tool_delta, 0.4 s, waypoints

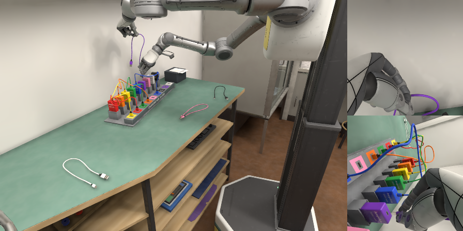R -201 405 1264, -59 79 16, -30 -3 -95, 0, tips 17 42 134, 18 56 136, 7 48 70, -11 45 62. L -222 188 1245, 27 82 51, 89 0 -46, 0, tips 19 -46 123, 20 -55 124, 7 -49 68, -11 -47 60. Base. Camera 1373, -2 48 88, 100 4 0

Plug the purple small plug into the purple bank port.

R500503513508515506500t504537480i508460476m500501498r500502499 L490493506500500500501t505467480i506528476m500500500r500500500 B500500500
